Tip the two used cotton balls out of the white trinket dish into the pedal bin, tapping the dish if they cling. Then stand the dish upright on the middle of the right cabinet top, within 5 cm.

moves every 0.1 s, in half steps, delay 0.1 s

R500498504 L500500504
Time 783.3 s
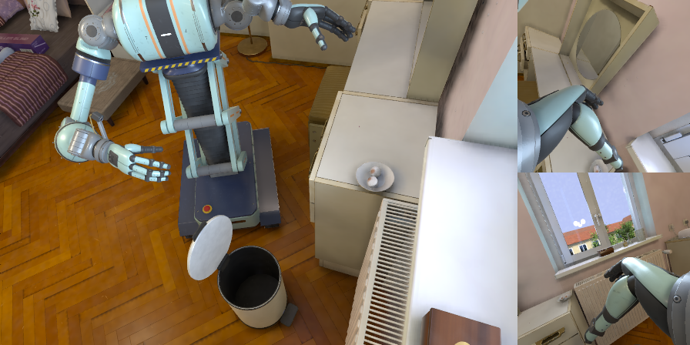C553 R412664390583550524543470415096t515488623i521606624m504606625r487607622e313689453 L533620440561541432433480428096t515512623i521394624m504394625r487393622e524572521

Lt500501499i500498499
L501498504t500508497i500491496m500495498r500498499
R501498502 Lt499515492i500485492m500486492r500491495
Lt501520487i500479486m500484489r500485490
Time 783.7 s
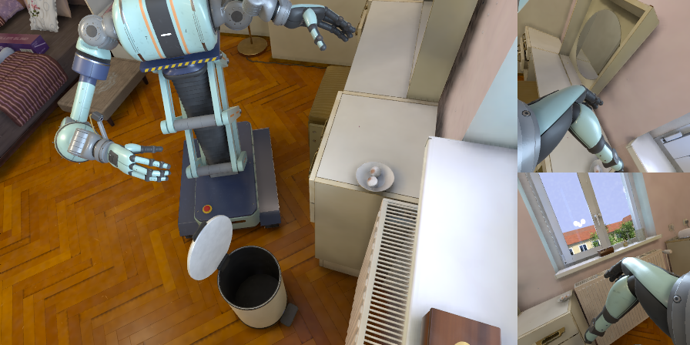C553 R412664390583549524543470415096t515488623i521606624m504606625r487607622e313689453 L533621440561542432433480428096t515516621i521391623m504391624r487392621e524572521

Lt501517486i500482485m500485488r500483488
Lt500510491
Lm500492493r500492494
Lt499501498m500495496r500494495
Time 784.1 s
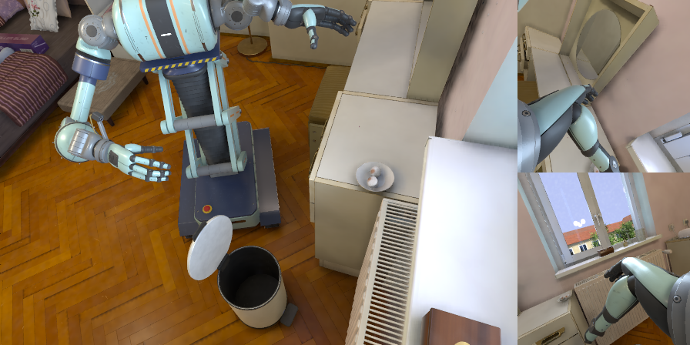C553 R412664390583550524543470415096t515488623i521606624m504606625r487607622e313689453 L533621440561542432433480428096t515536607i521371608m504374611r487374609e524572521

Lm500497498
R499502503 L500502504r500498498
R499516503e510518494 L500516504e495512472
R499532503e510534494 L501532504e495530472
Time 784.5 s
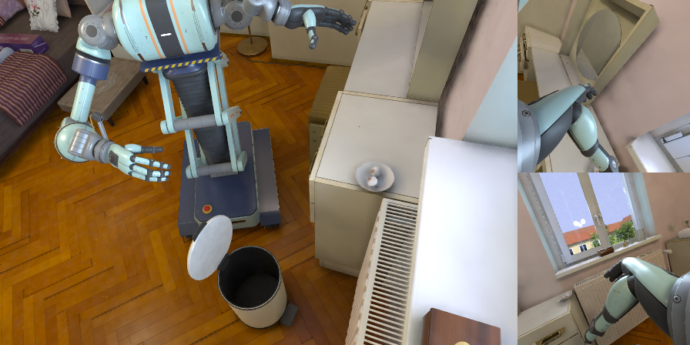C553 R412664390583550524543470415096t515488623i521606624m504606625r487607622e313689453 L533621440561542432433480428096t515536606i521371607m504370608r487369605e524572521

R501548504e510548494 L501548504e497542471
R501550502e509546496 L501550502e497540469
R501548502e509546496 L499546503e497540469
R499542503e510544494 L500540504e495538472
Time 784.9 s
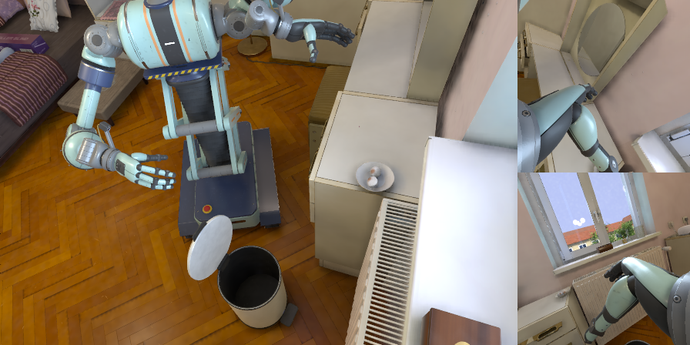C553 R412675390583549524543470415096t515488623i521606624m504606625r487607622e313697453 L533632440561542432433480428096t515536606i521371607m504370608r487369605e525580521

R500538504e510542492 L501538504e495538476
R500536504e510542492 L501536504e493538477
R501526502e510536487 L501526504e495534481
hold
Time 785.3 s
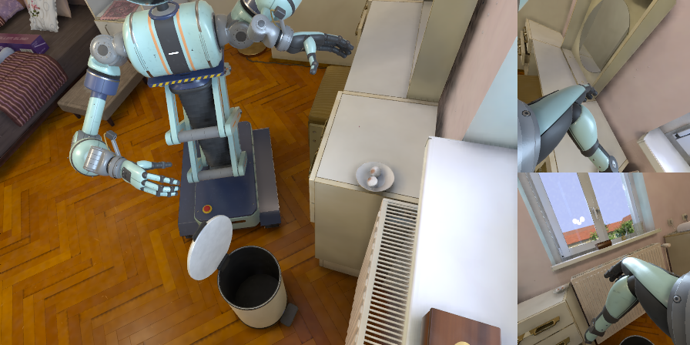C553 R412683390583550524543470415096t515488623i521606624m504606625r487607622e313706453 L533640440561542432433480428096t515536606i521371607m504370608r487369605e524589520

hold
hold
hold
hold
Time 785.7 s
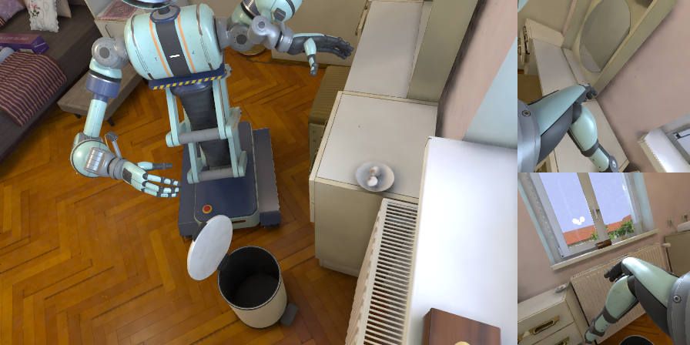C553 R412683390583550524543470415096t515488623i521606624m504606625r487607622e313709452 L533640440561541432433480428096t515536606i521371607m504370608r487369605e524592521

hold
L499502503499500503500
L499506503498500505500
L500514500498498511500e501500476
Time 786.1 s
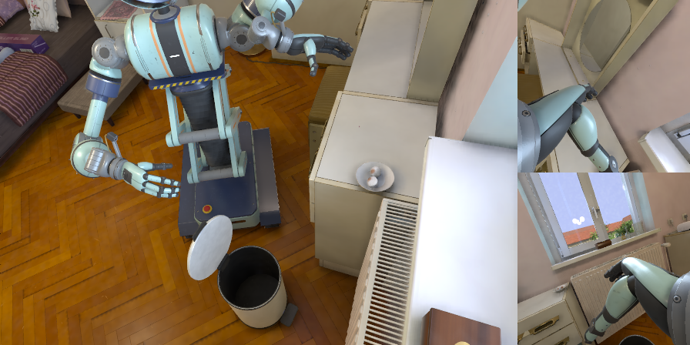C553 R412684390583550524543470415096t515488623i521606624m504606625r487607622e313709453 L533641440560542432434479428096t515536606i521371607m504370608r487369605e524592521

L499520498496498519500e502502478
L497528497494498524500e505504479
L492534497493496531500e509508479
L487540494493496537500e513512478
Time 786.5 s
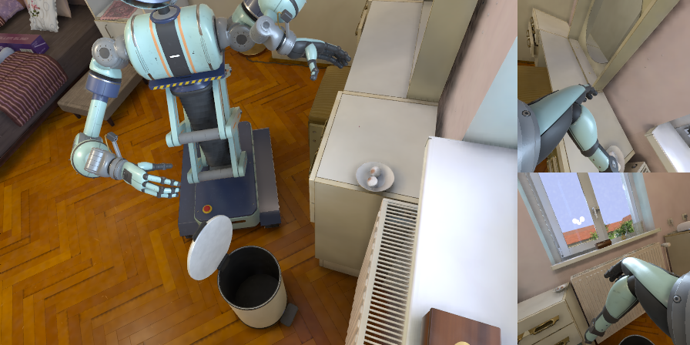C553 R412684390583549524543470415096t515488623i521606624m504606625r487607622e313709453 L532646439555548431438467428096t515536606i521371607m504370608r487369605e526594522

L482544492491494542500e515516479
L476548488487492550500e518518480
L470548484485490555500e519520482
L462544480483488560500e521524481
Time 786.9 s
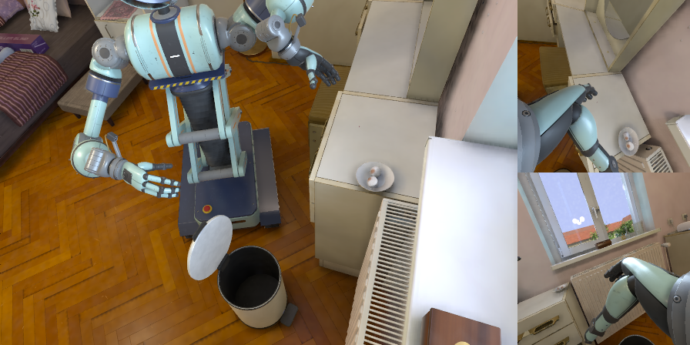C553 R412684390583550524543470415096t515488623i521606624m504606625r487607622e313709453 L527656435541558429457444429096t515536606i521371607m504370608r487369605e530598522

L452540476480486566500e523528482
L445532470476484571500e523530482
L441520465476480576500e524532484
L441504458473474581500e525536482
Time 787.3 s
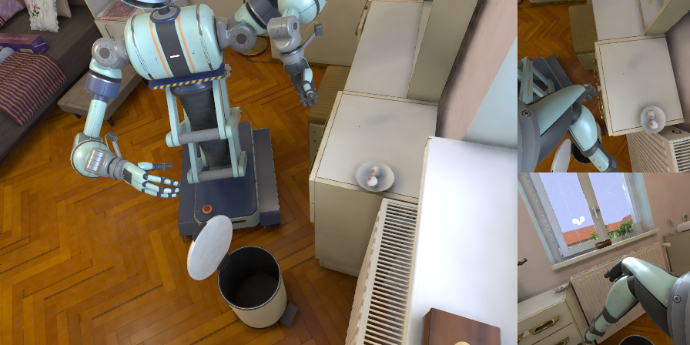C553 R412684390583550524543470415096t515488623i521606624m504606625r487607622e313709453 L516664429519561423497422438096t515536606i521371607m504370608r487369605e535605523

L442488450473470585500e525540482
L446472444473466590500e525542482
L457456439473462592500e524546480
L475436435472458594500e525548482
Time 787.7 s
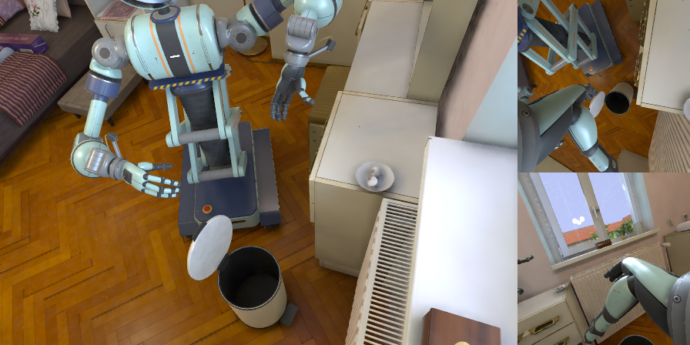C553 R412684390583549524543470415096t515488623i521606624m504606625r487607622e313709453 L503661417502552414558429459096t515536606i521371607m504370608r487369604e540614524

L496426433474454598500e525552482
L522418434477450601500e523552481
L550418436480446602500e522558479
L577422438483442605500e522564479
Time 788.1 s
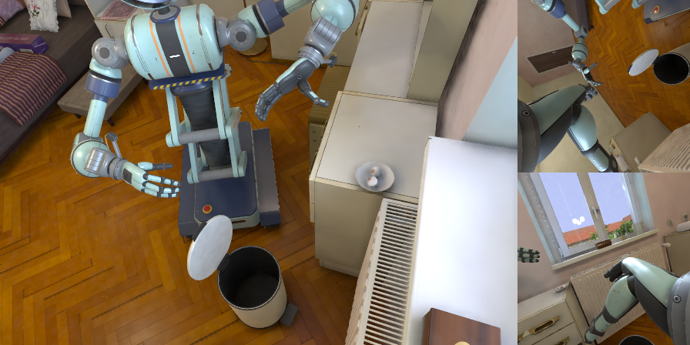C553 R412684390583550524543470415096t515488623i521606624m504606625r487607622e313709453 L502647403501538408596475490096t515536606i521371607m504370608r487369604e545624524

L602434443485440606500e519564478
L626454454490440607500e517566476
L638480464495440603500
L630504475498444595500
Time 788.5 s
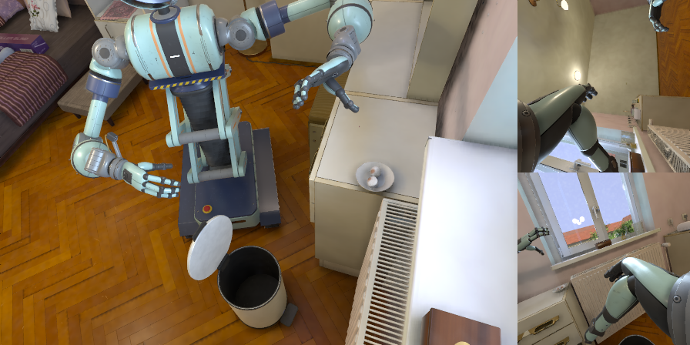C553 R412684390583549524543470415096t515488623i521606624m504606625r487607622e313709452 L527632388514535408575557533096t515536606i521371607m504370608r487369604e548636523

L606522487498448584500
L578534498498454572500e506548476
L559542507497458563500e503532480
L541516516491462559500e500520483
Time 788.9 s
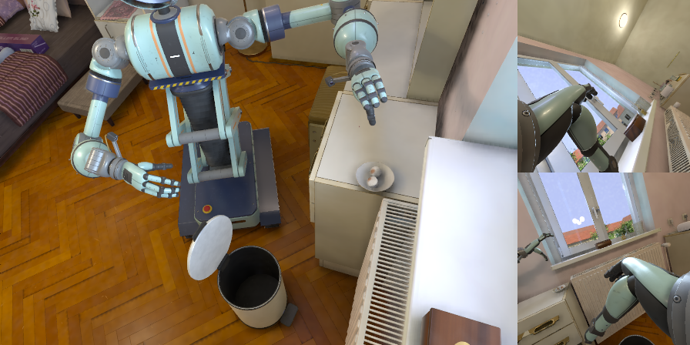C553 R412684390583550524543470415096t515488623i521606624m504606625r487607622e313709452 L546635383521545413523584549096t515536606i521371607m504370608r487369604e550646520

L537502522489464560500e501518485
L556522528485462577500e501596470
L552584529492466591500e494672462
L542634531508468570500e482666464
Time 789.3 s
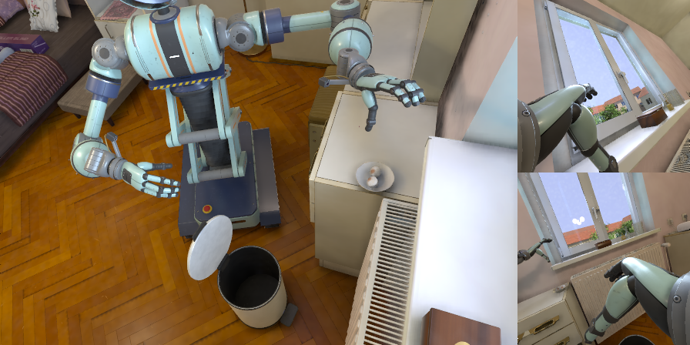C553 R412684390583549524543470415096t515488623i521606624m504606625r487607622e313709452 L557640383520549415460583539096t515536606i521371607m504370608r487369604e550652517

R501500504 L524626529525472531500e480602471
L513586529522472524500e485558472
L510570531514472535500
L508574531508472542500
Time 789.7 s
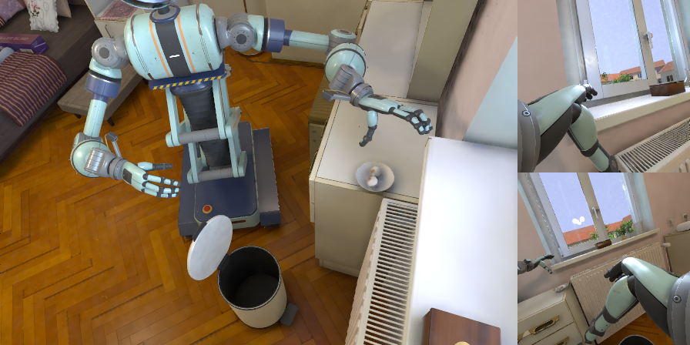C553 R412684390583549524543470415096t515488623i521606624m504606625r487607622e313709453 L562663388518564425432563538096t515536606i521371607m504370608r487369604e547676513

L503570531509474539500
L497564531510476537500
L493560533509478535500
L493556533510480531500
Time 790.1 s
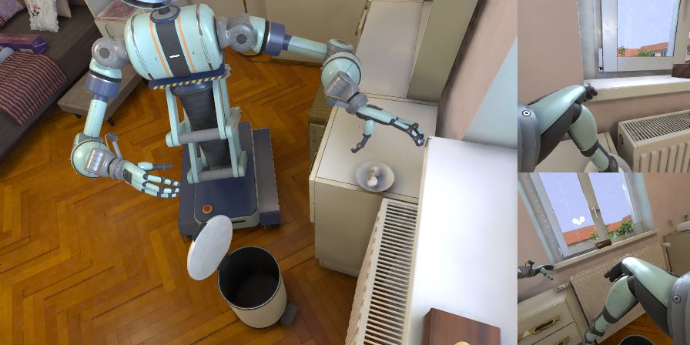C553 R412684390583549524543470415096t515488623i521606624m504606625r487607622e313709453 L561680394510574433410535525096t515536606i521371607m504370608r487369604e545684511

L492552529510482526500e482536475
L489542528509484522500
L488536524508486521500
L490530523506488517500
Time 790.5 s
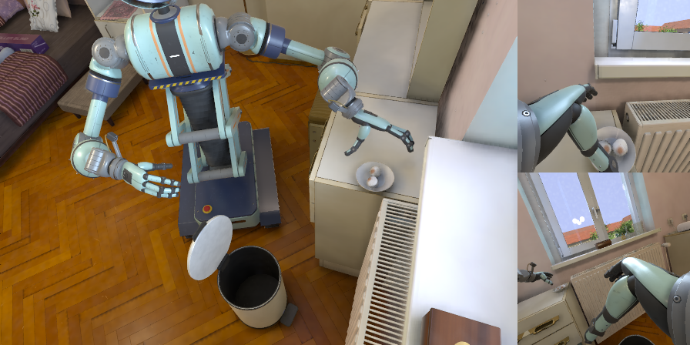C553 R412684390583550524543470415096t515488623i521606624m504606625r487607622e313709453 L559690399504579439402516515096t515536606i521371607m504370608r487369604e542691510

L492526518505490513500
L493520516504492509500
L496512512505496507500
L499504509501498504500
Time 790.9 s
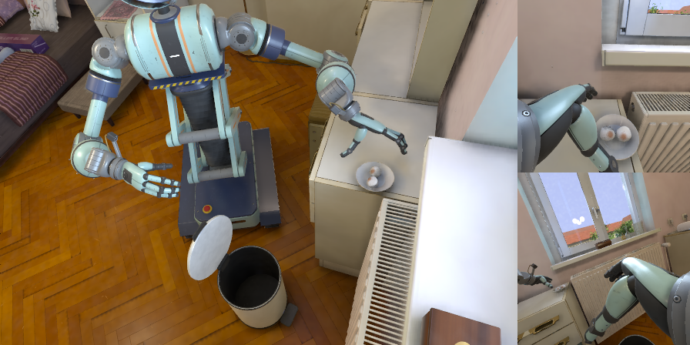C553 R412684390583550524543470415096t515488623i521606624m504606625r487607622e313709453 L557696402500581442401507508096t515536606i521371607m504370608r487369604e540694510

L500500506
hold
hold
hold
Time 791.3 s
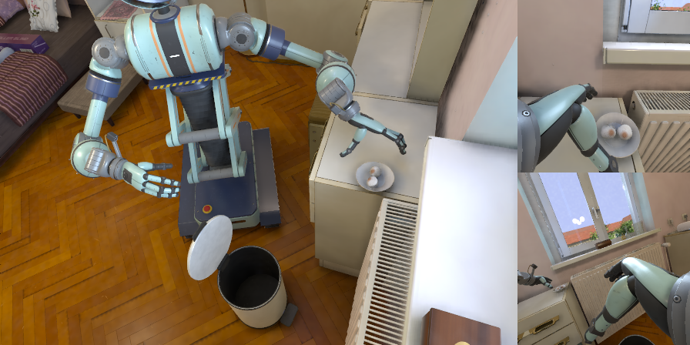C553 R412684390583550524543470415096t515488623i521606624m504606625r487607622e313709453 L557696402500582442400505508096t515536606i521371607m504370608r487369604e540694510

hold
hold
L501498508
hold
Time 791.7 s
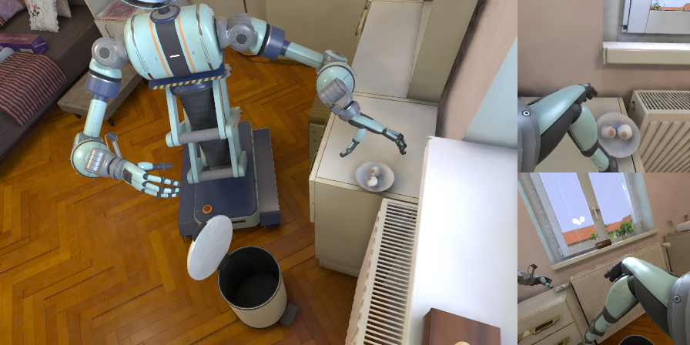C553 R412684390583550524543470415096t515488623i521606624m504606625r487607622e313709453 L557696402500582442400505508096t515536606i521371607m504370608r487369604e540694510

hold
hold
L501506491508506499500t500498502i500502502m500502502r500502502
L502512478516512498500t500496505i500505505m500505505r500505505
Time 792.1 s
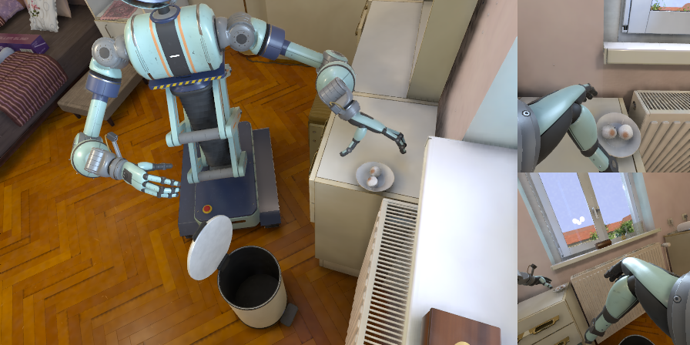C553 R412684390583550524543470415096t515488623i521606624m504606625r487607622e313709453 L557696403500582443401506508096t515536606i521371607m504370608r487369605e540694510

L504516471522518496500m500505504r500505505
L501522470526522494500t500496504i500504503m500504503r500504503
L501524474528522494500t500498500m500502500
L500526478526522494500t500501499m500501501
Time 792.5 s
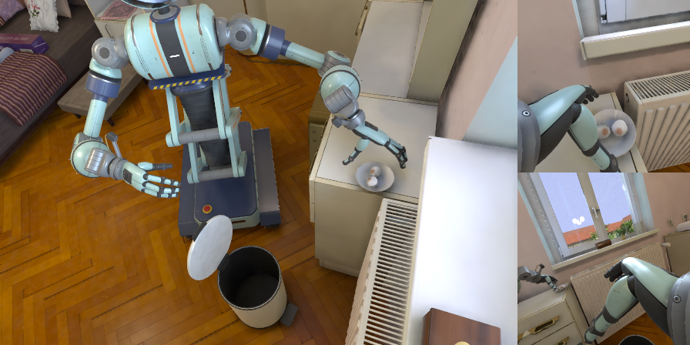C553 R412684390583550524543470415096t515488623i521606624m504606625r487607622e313709453 L557700397496589455402506521096t515532611i521375612m504375613r487374609e541690504

L500530483520518497500t501500500
L498532488514512497500t500498501i500501501m500501501
L498528494t500500501i500500501m500501500
L499520496502502499500t500499501i501500500m500501500
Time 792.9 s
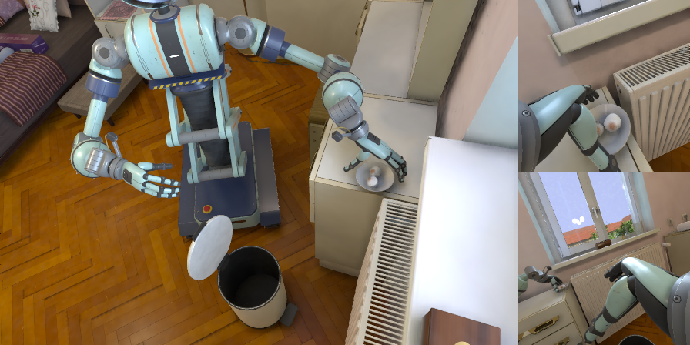C553 R412684390583550524543470415096t515488623i521606624m504606625r487607622e313709453 L557707393495596471406505534096t515531611i521377612m504376614r488375610e540689497

L500510500t500497502i500501500
Lt500499500i500500499m500499500
Lt500501500i500499500
Lt500501500i500500501m500501501r500502501
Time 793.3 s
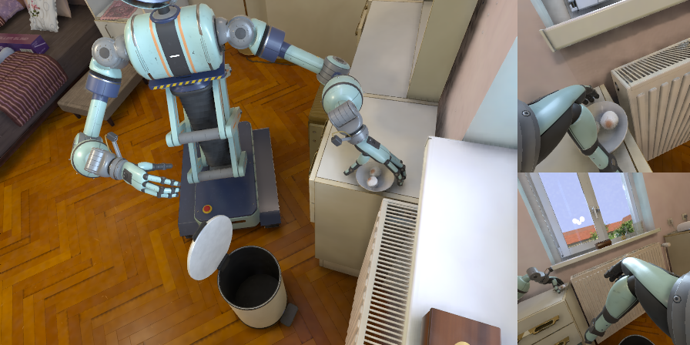C553 R412684390583550524543470415096t515488623i521606624m504606625r487607622e313709453 L557709392495596472406505535096t515529613i521377612m504376614r488375610e540690497

Lt500497502i500504503m500505504r500505504
Lt500496502i500506504
Lt500496503i500505504m500505504r500504504
Li500504503m500505503r500505504
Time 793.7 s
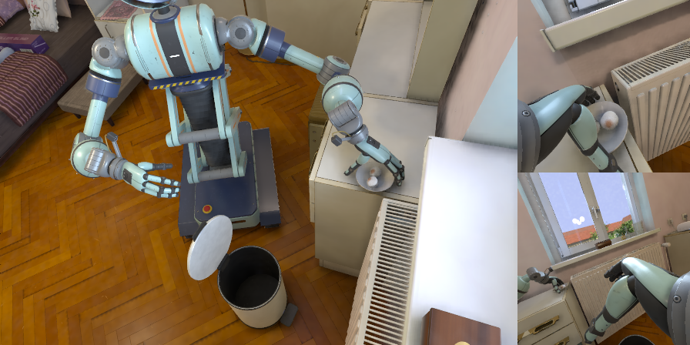C553 R412684390583550524543470415096t515488623i521606624m504606625r487607622e313709453 L557709392495596471406505535096t515527614i521381616m504380617r488380613e540690497

Lt500498501i500505503m500505503r500506504
Lt500498500i500505503m500505503r500507504
Lt500496502i500504503m500504503r500506503
Lt500496502i500504503m500504503r500506503
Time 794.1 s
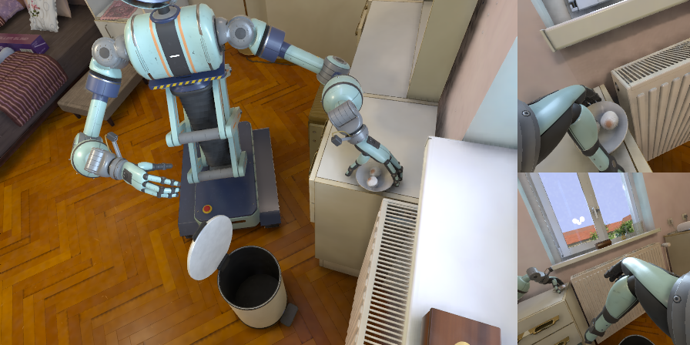C553 R412684390583550524543470415096t515488623i521606624m504606625r487607622e313709453 L557709392495596471406505535096t515524616i521386619m504386621r488387618e540690497

Lt500496503i500505503m500505503r500505503
Lt500496502i500506503m500506503r500504502
Lt500497502i500506503m500506502r500505501
Lt500496502i500505502m500506501r500505500
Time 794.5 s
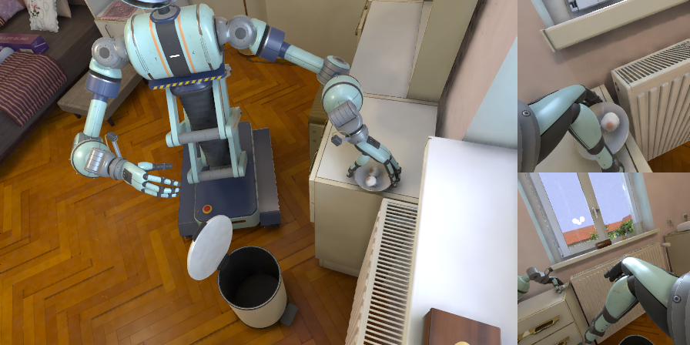C553 R412684390583550524543470415096t515488623i521606624m504606625r487607622e313709453 L557709392495596471406505535096t515518620i521392623m504392625r488393621e540690497

Lt500495503i500504502m500505500r500505500
Lt500497502i500499500m500505500r500505500
Lt500495501i500501500m500501500r500502500
Lt500492502i500502501
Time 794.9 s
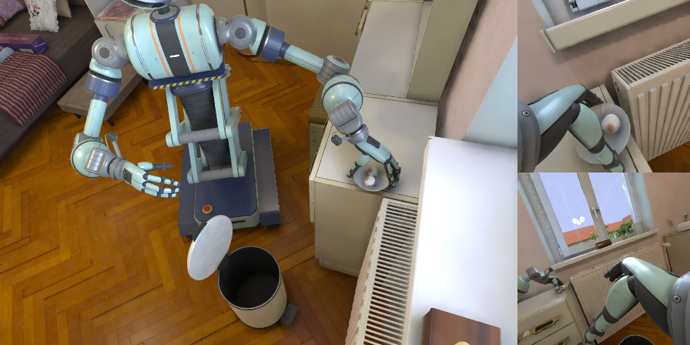C553 R412684390583549524543470415096t515488623i521606624m504606625r487607622e313709453 L557709392494596471406505535096t515519621i521394624m504396625r488400621e540690497

L501496504
L501488504t499494502i500504502m500504501r500503500
L499472503r500503501
L494458502
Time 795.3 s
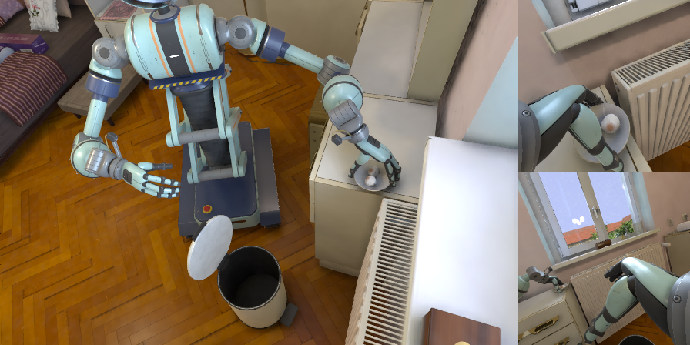C553 R412684390583550524543470415096t515488623i521606624m504606625r487607622e313709453 L557708392494596472406505535096t515515621i521395624m504395625r488400621e540690497

L491448504
L490450502
L494468502i499502501r500501500
L497488503
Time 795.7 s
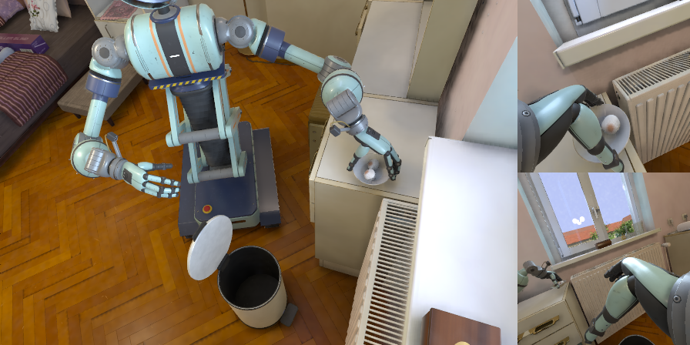C553 R412684390583550524543470415096t515488623i521606624m504606625r487607622e313709453 L555698392495596471406505535096t515516622i522396625m504396625r487400622e540687494

hold
hold
L480494499
L457488495
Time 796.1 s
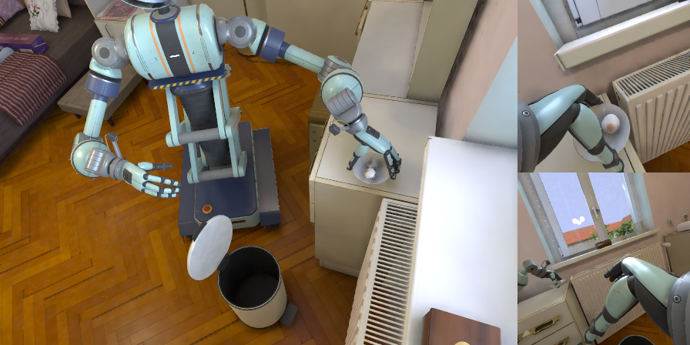C553 R412684390583550524543470415096t515488623i521606624m504606625r487607622e313709453 L555698392495596472406505535096t515515622i521395624m503395625r487399622e540687493

L429482489500504500500i499504501m501505500
L412480483498508501500t498496500
L399480477498514501500
L394480475500518500500e465510436
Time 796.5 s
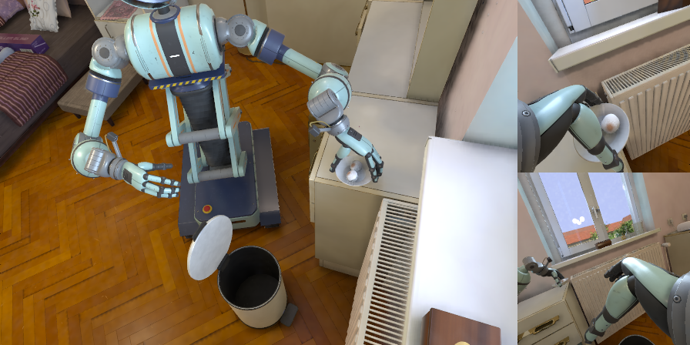C553 R412684390583550524543470415096t515488623i521606624m504606625r487607622e313709453 L540695389493596471408505538096t515515622i521395624m504395625r487399622e537689487

L391482474500522500500
L392484471501526502500
L394488470501532502500
L395492468498536501500
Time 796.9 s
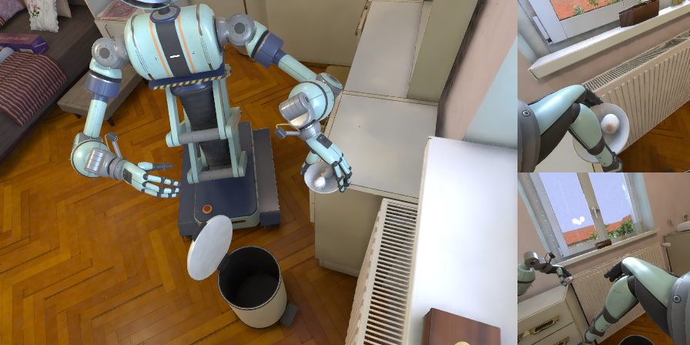C553 R412684390583550524543470415096t515488623i521606624m504606625r487607622e313709453 L520692383490596473414505551096t514514621i521396624m504395625r487399622e530691476

L397498467498538501500
L401500465499538503500
L407506465501538502500
L410512466500540500500e461504461
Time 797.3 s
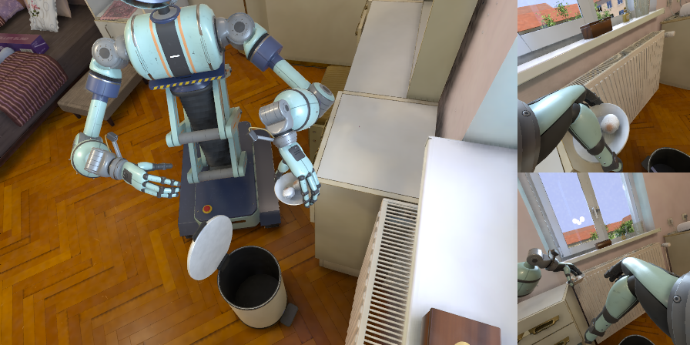C553 R412684390583550524543470415096t515488623i521606624m504606625r487607622e313709453 L496692375482596477433505574096t514514621i521396624m504395625r487399622e523693467

L412520466498540501500e461506466
L413526463498540501500e457510467
L412538461498538501500e453512467
L414546460498538501500t500497501r501502500
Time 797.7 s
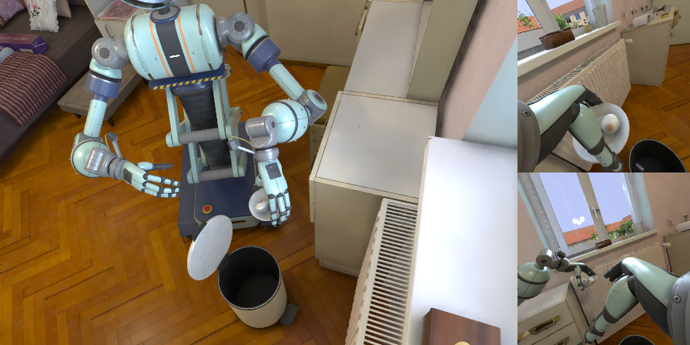C553 R412684390583550524543470415096t515488623i521606624m504606625r487607622e313709453 L479696368477596482454505588096t514514621i521396624m504395625r487399622e516695461

L418558461498536501500
L424568463498532501500
L432582468499530496500
L442588471495528491500
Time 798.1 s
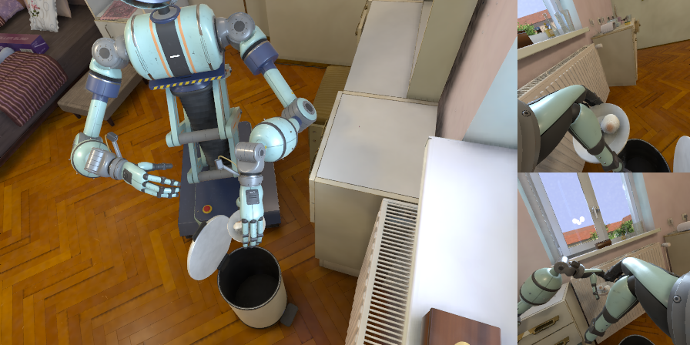C553 R412684390583550524543470415096t515488623i521606624m504606625r487607622e313709453 L462708359473596488478506597096t515514621i521396624m504396625r488399621e507698456

L454596475490526487500
L462604480487526484500
L473608487486524482500
L483610494486524480500
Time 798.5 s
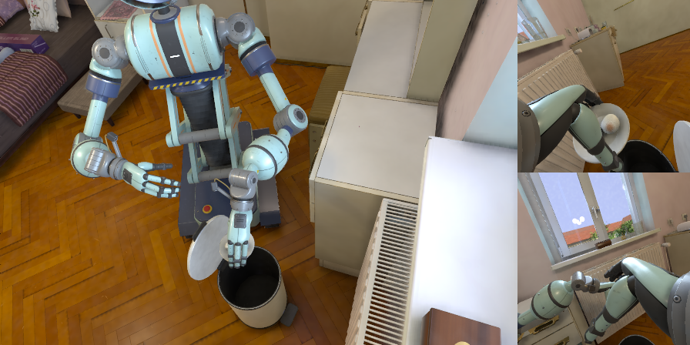C553 R412684390583550524543470415096t515488623i521606624m504606625r487607622e313709453 L452728353479597488499512599096t515514621i521396624m504396625r488399621e499703456

L492610497485524478500
L498612501485524478500
L499614503485524478500
L498610505485526478500
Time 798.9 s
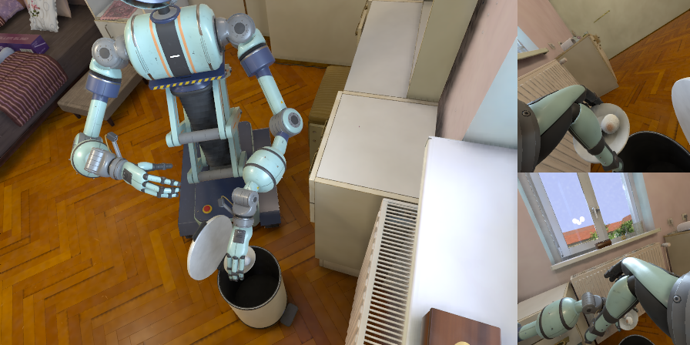C553 R412684390583550524543470415096t515488623i521606624m504606625r487607622e313709453 L450751350491598481518520596096t515514621i521396624m504396625r488399621e495709459

L498606505484526476500
L498596507482526477500
L495580510484528476500
L496564512484528476500
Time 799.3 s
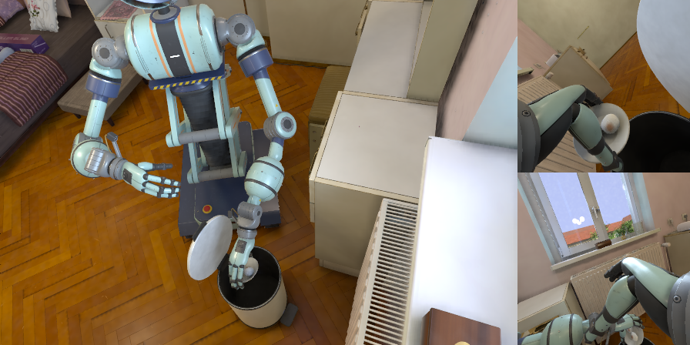C553 R412684390583550524543470415096t515488623i521606624m504606625r487607622e313709453 L450776350505595469542526587096t515514621i521396624m504396625r488399621e490713460

L496542512485526478500
L497528514485526478500
L495512515484528476500
L495504515484528476500
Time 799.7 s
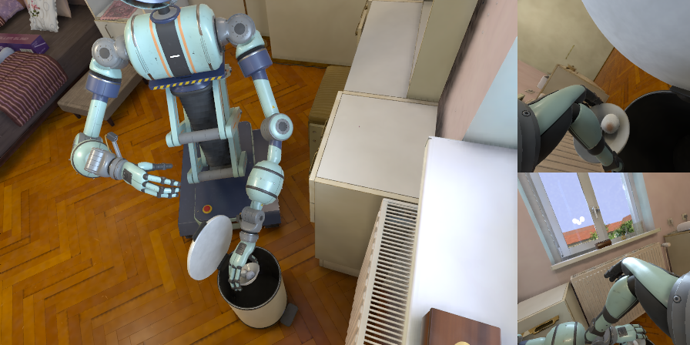C553 R412684390583550524543470415096t515488623i521606624m504606625r487607622e313709453 L450786350514589457563526574096t515514621i521396624m504396625r488399621e487714459

L495500515485526478500
L498502516485526478500
L496504517484526476500
L498502516484528476500
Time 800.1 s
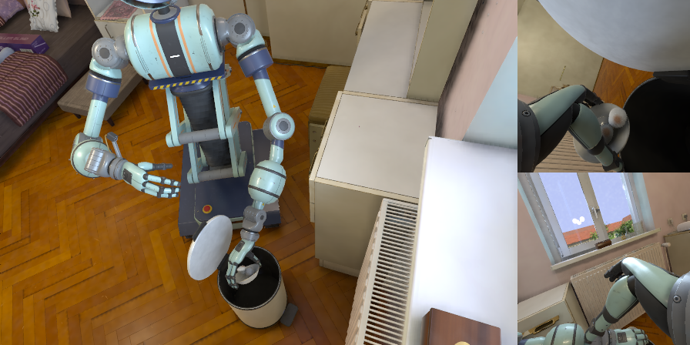C553 R412684390583550524543470415096t515488623i521606624m504606625r487607622e313709453 L451786351519581444579521557096t516514621i521396624m504396625r488399621e489713459

L498504516485528478500
L501502513485526478500
L499504513485526478500
L501502513484526476500
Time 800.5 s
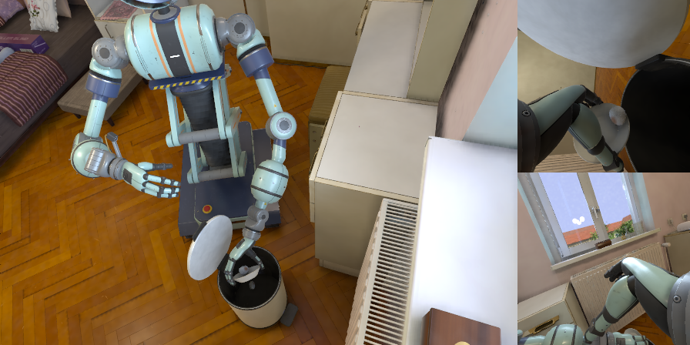C553 R412684390583550524543470415096t515488623i521606624m504606625r487607622e313709453 L451787352520570432591511539096t516514621i521396624m504396625r488399621e491712459

L502504512484526476500
L502504512484528476500
L502502510484528476500
L504502509485526478500
